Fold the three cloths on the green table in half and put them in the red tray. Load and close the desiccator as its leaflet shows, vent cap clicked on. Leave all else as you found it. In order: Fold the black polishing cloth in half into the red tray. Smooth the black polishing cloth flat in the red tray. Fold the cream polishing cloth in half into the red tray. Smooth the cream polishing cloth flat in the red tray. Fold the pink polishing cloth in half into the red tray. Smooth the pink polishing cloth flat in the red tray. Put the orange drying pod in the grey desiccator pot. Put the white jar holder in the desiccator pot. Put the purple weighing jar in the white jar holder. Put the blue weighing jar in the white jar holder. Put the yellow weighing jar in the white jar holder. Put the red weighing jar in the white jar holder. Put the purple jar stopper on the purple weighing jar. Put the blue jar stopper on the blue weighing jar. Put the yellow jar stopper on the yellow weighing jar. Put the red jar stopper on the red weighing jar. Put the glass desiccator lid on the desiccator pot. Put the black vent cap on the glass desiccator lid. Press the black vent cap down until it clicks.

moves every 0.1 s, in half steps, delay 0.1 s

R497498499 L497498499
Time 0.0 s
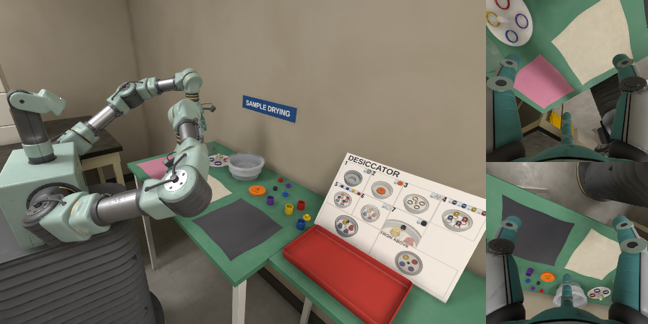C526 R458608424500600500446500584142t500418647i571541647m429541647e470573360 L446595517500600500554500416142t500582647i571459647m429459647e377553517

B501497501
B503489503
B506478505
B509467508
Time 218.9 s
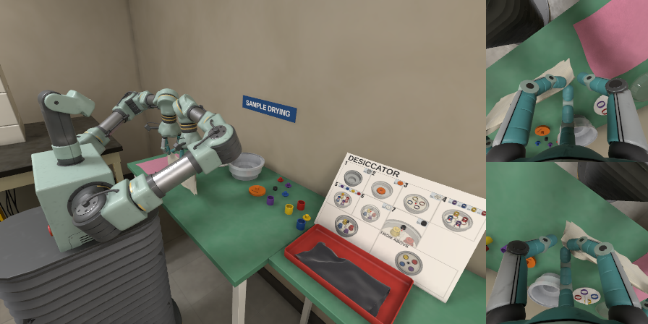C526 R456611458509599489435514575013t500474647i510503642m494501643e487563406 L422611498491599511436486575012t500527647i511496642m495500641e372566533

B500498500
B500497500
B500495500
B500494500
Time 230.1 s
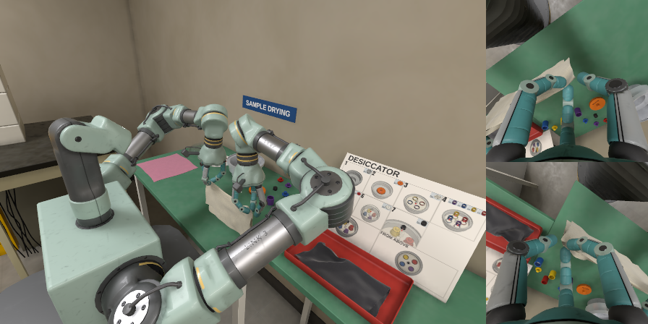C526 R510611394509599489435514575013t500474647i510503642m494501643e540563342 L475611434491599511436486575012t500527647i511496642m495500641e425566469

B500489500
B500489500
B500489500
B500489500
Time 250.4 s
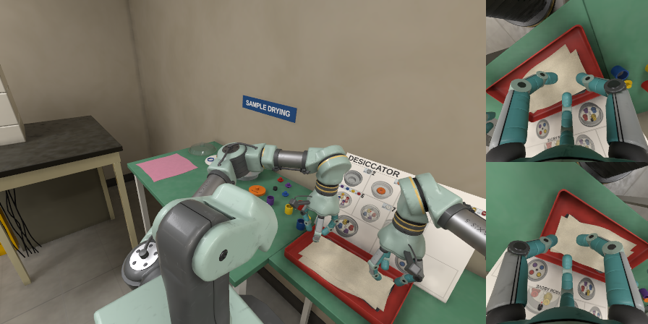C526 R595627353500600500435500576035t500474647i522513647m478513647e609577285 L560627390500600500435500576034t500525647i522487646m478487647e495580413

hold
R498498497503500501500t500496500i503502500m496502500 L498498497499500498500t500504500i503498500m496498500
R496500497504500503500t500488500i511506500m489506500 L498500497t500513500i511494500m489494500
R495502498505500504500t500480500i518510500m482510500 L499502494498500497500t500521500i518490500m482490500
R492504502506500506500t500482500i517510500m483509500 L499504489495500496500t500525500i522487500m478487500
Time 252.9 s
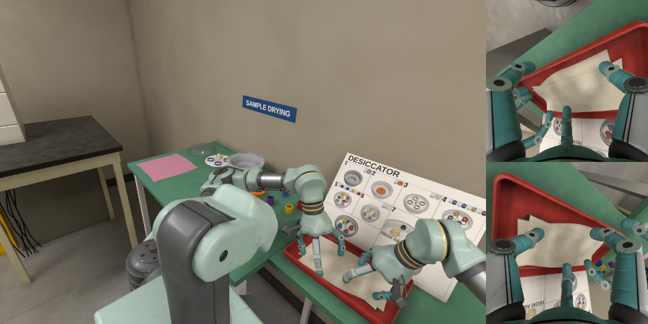C526 R584639359473590533441457569080t500452647i542524647m458524647e617606274 L562640376523594474439534571108t500562647i553469647m446469647e487605419

R499518498 L499520498
R499516498 L499516498
R499512498 L499510498
R499506498 L497506499
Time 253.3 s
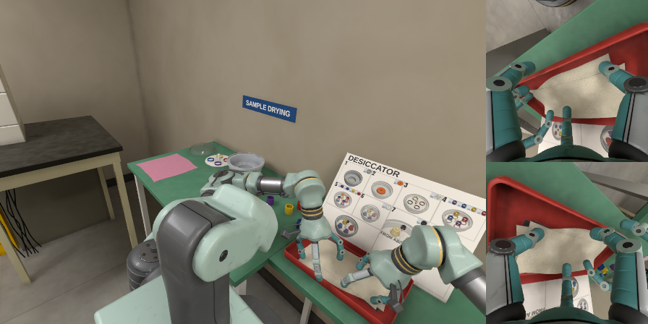C526 R584643359473591533441457569080t500452647i542524647m458524647e617609274 L562644376523594474439534571108t500562647i553469647m446469647e487607419

hold
hold
L499498498
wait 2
R499498498
R497500499
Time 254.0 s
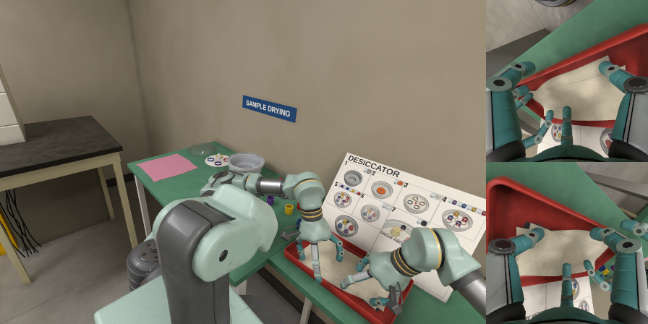C526 R584645359473591533441458569080t500452647i542524647m458524647e617609274 L562645376523594474439534571108t500562647i553469647m446469647e486608419

L499498498
R497502499
R497502499 L499500498
R497502499
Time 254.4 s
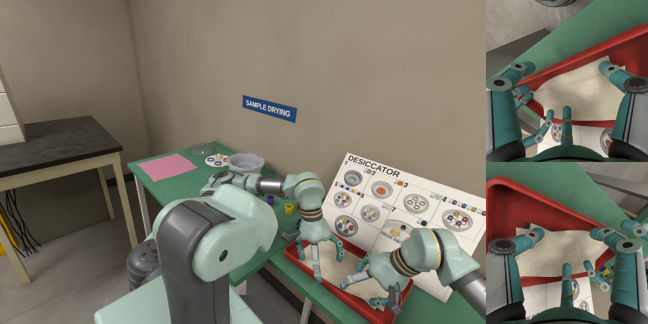C526 R584645359473591533441458569080t500452647i542524647m458524647e617610274 L562645376523594474439534571108t500562647i553469647m446469647e486608419

R497502499
R497502499
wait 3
R497502499 L498498497
Rt500499500 L500500496
Lt500500499
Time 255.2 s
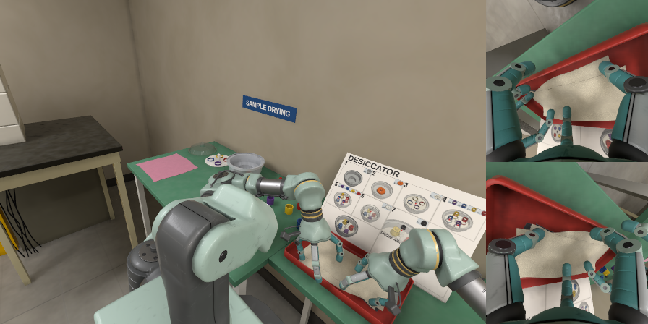C526 R584646359473591532441458569080t500453647i542524647m458524647e617610274 L562646376523594475439534571108t500562647i553469647m446469647e486608419

R497500499t500498500
hold
L498498501
R497502499 L495498503
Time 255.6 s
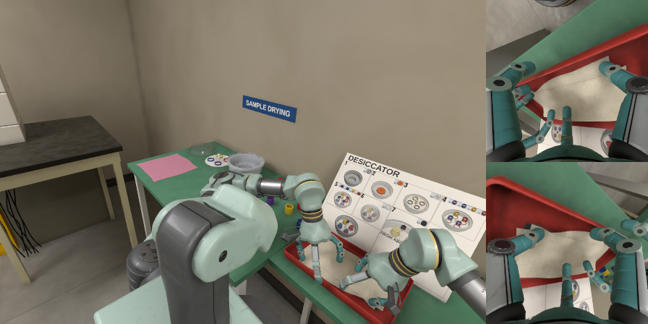C526 R584646359473591532441458569080t500452646i542524647m458524647e617610274 L562646376523594475439534571108t500562646i553469647m446469647e487608419

L494500506t500500501
L494502506
Rt500498501 L495502507
R499502498 L493502508t500502500
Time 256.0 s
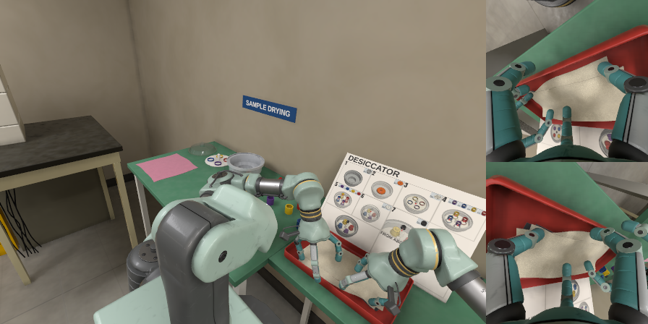C526 R583646359473591532441458569080t500452646i542524647m458524647e617610274 L561646377523594475439534571106t500560647i553469647m446469647e486608420

L493502508
L492504507t500504500
L492504507t500505500
Rt500496500 L493504508t500506500
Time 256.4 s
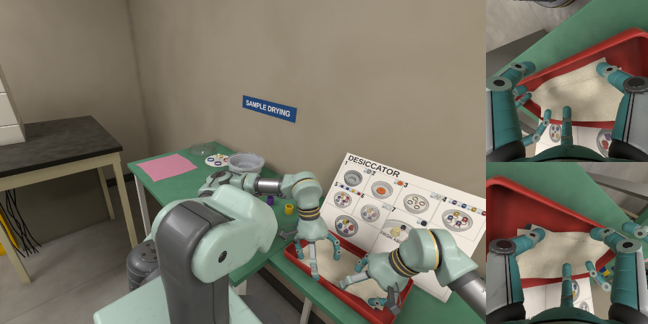C526 R584646359473591532441458569079t500454647i542524647m458524647e617610274 L560646379523594475439534571105t500558647i553469647m446469647e485608420

L493504508t500508500
Rt500495500 L493504508t500509499
L492504507t500510499
Rt500494501 L494504506t500511499
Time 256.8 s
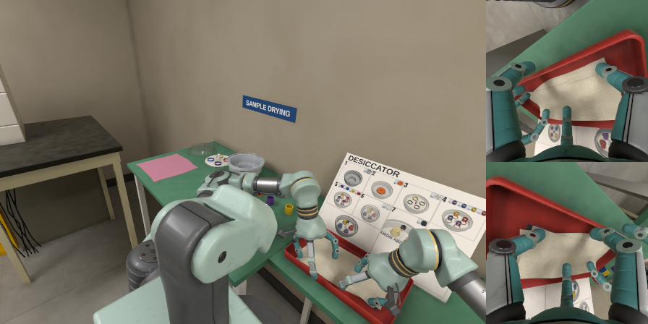C526 R583646359473591533441458569079t500454646i542524647m458524647e617610274 L560646380523594475439534571105t500557647i553469647m446469647e483608420

Lt500512499
Rt500493501 Lt500512499
Rt500493500 Lt500513499
Rt500493500
Rt500493500 Lt500512499
Rt500493500 Lt500512498
hold
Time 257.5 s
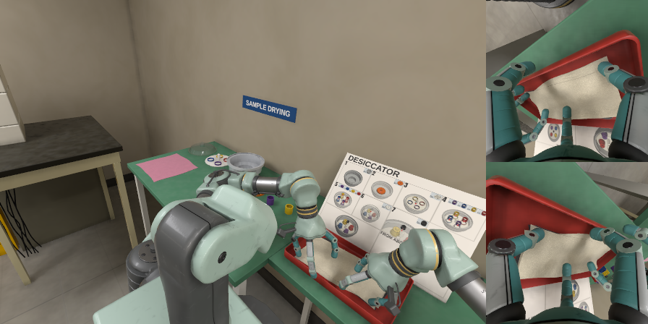C526 R583646359473591533441458569080t500453646i542524647m458524647e617610274 L559646380523594475439534572107t500561647i553469647m446469647e483608420

Lt500512498
hold
Lt500510499
hold
R501500497 L496504500
R501496497t500493501 L496500500
R501488497 L496494500t500509499
R499482498 L498486501
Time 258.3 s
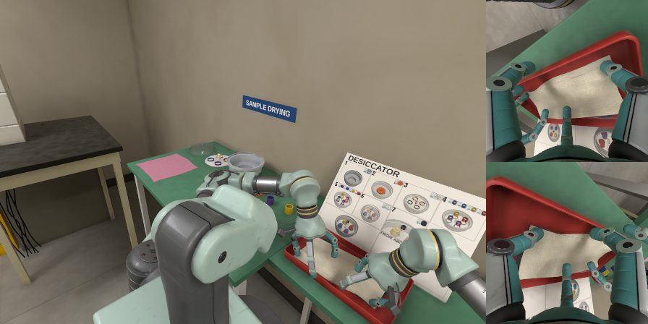C526 R584645359473591533441458569081t500450647i542524647m458524647e617610274 L559646380522594475439533572110t500565646i553469647m446469647e483608420

R500472496t500497500 L496474500t500504500
R501466493500500500500t500503500 L496464500500500500500t500497500
R501462486493500495500t500506500 L491462500506500506500t500492501
R502464478484500488500 L489464501513500511500t500492501
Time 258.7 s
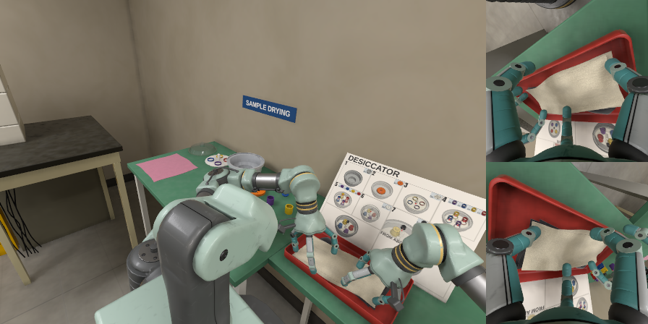C526 R584641358473591532441458569083t500448647i542524647m458524647e617607274 L559642381522594475438534571113t500569646i553469647m446469647e483606421

R502464471478500480500 L485466502518500515500t500494501
R505468468477500479500 L482466505519500517500t500497500
R504468466476500477500 L480468505520502519500
R505468463475500480500 L481468506520500519500
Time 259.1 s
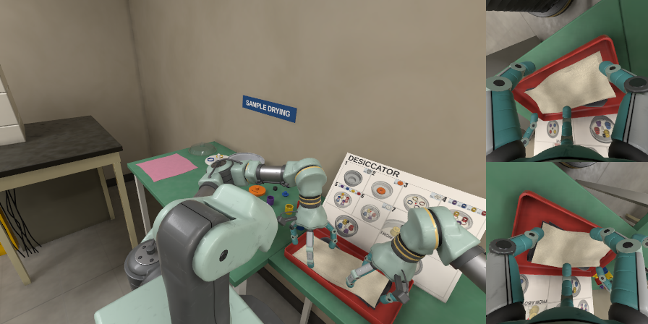C526 R585635353483596520437473573081t500451647i542524647m458524647e616597276 L556636382514598484436521574108t500562647i553469647m446469647e486597420

R503468464474500478500 L480468505521500518500
R505468463475500480500 L480468505521500518500
R504468466477500479500 L480468505521500518500
R504468466477500479500 L482468505520500519500
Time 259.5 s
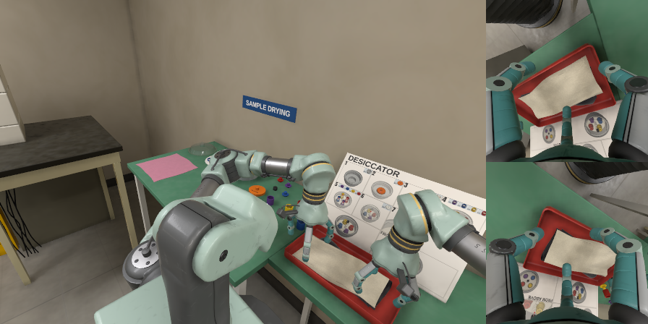C526 R586630347496600505435494576081t500451647i542524647m458524647e614585279 L552631384502600497435504576107t500562646i553469647m446469647e489587417

R504472470478500480500 L484472504516500516500
R504478475482500485500 L486476503514500513500
R501486481487500489500 L489484501510500510500
R499490487 L493488499
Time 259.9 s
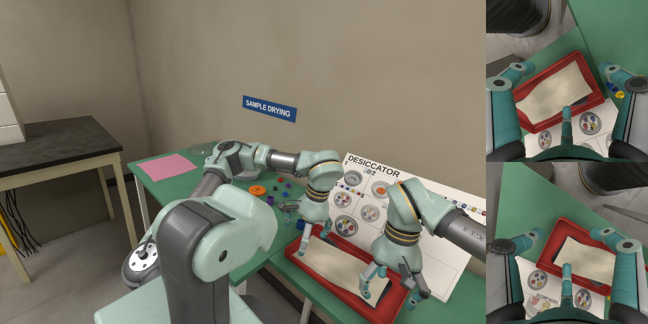C526 R587626341506599492435510576081t500451647i542524647m458524647e610575281 L549627385493599507435490576107t500562646i553469647m446469647e492578414

R499494494496500497500 L496494497504500503500
hold
R499498498
hold
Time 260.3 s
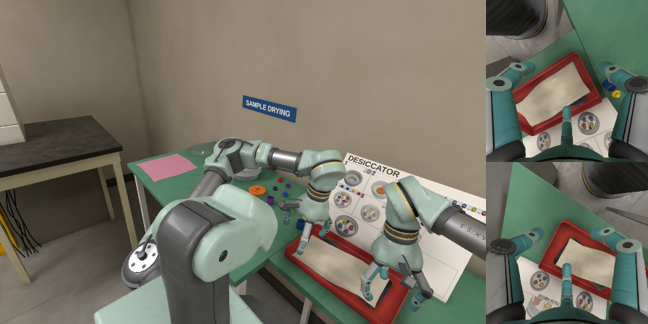C526 R587625340508599489436513575081t500451647i542524647m458524647e609573282 L549626385491599510435487575107t500562646i553469647m446469647e492576413

hold
B499503500
B497514500
B493529500
R490496503499500498500 B490543501
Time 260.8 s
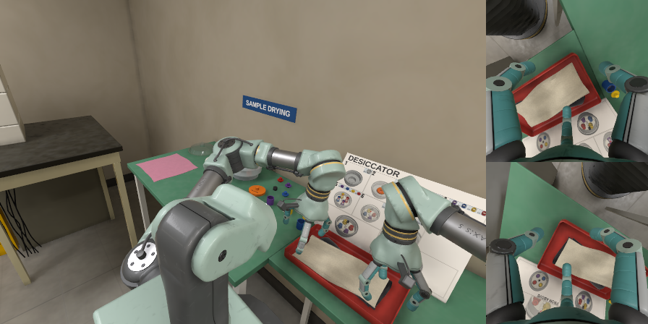C526 R586626341507599490436513576081t500451647i542524647m458524647e607573283 L547626386491599510436486575107t500562646i553469647m446469647e491576414

L485498511 B487554502
B486560502
R498498501 B486560501
B487555501
